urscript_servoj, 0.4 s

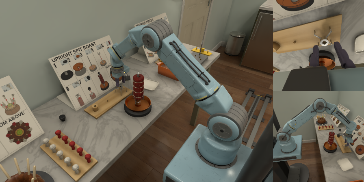R joints -1 49 -11 81 -5 60 -29, 660 -57 82, 0 1 -100, -2 -100 -1, 39. Torso joints 536. Base. Camera 5 611 722, 49 -63 -60, -78 -62 1
servoj([-0.0161, 0.8484, -0.1951, 1.4169, -0.0868, 1.0506, -0.5004])
rq_move(118)
set_torso([0.536])
set_base([0.000, 0.000, 0.0000])

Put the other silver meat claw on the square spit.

servoj([-0.0053, 0.8839, -0.1836, 1.4313, -0.0655, 0.9899, -0.4982])
